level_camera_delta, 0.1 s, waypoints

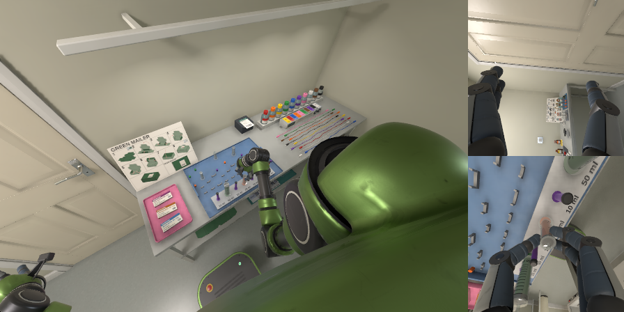R 62 790 474, 4 100 -2, 89 -5 -44, 11, tips 0 -14 144, 12 14 145, -12 14 146. L -642 512 26, -92 0 39, 0 100 0, 126, tips 0 75 145, 12 -74 147, -12 -74 147. Base. Head -33 52. Camera 899, 0 78 62, 100 0 0

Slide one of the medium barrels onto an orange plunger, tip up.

R500504500499500498489t500507497i500493498m500493498 L501499502499500500500 B500500500
